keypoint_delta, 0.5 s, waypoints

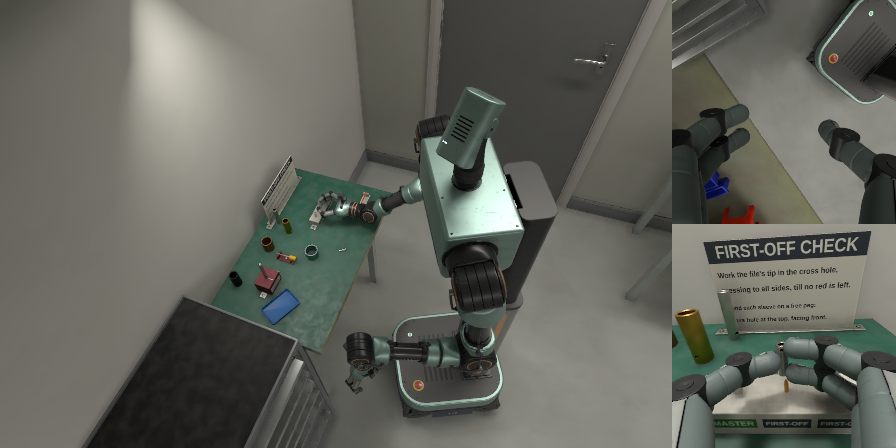R -246 1466 1148, -93 10 36, 37 0 93, 2, tips 0 -11 130, 12 8 131, -12 8 131. L -70 1404 410, 2 100 -3, 80 0 61, 59, tips 0 39 146, 12 -37 146, -12 -38 147. Base. Camera 1533, -10 81 57, 99 12 0

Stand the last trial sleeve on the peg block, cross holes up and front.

R500503501503500506500500498t500507496i500494497m500495498 L500500500504500502497500497t500500500i500500500m500500500 B500500500
